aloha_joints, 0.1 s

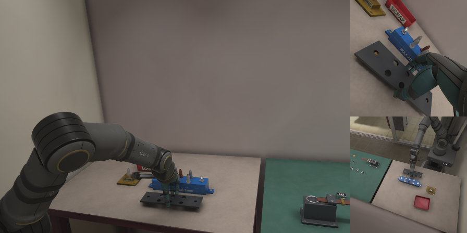R joints 94 36 71 119 -30 20 -18, 456 -162 24, 0 0 -100, 99 13 0, 53, tips 12 5 104, 20 71 106, 5 71 105. Torso joints 458. Camera -260 -556 534, 86 43 -28, 42 -90 -8
[1.642, 0.635, 1.244, 2.076, -0.516, 0.346, -0.317, 0.66, 0.012, 0.005, 0.104, 0.020, 0.071, 0.106, 0.005, 0.071, 0.105, 0.458]

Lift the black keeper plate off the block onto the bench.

[1.639, 0.635, 1.241, 2.077, -0.518, 0.345, -0.315, 0.70, 0.012, 0.004, 0.104, 0.020, 0.073, 0.106, 0.005, 0.074, 0.105, 0.458]
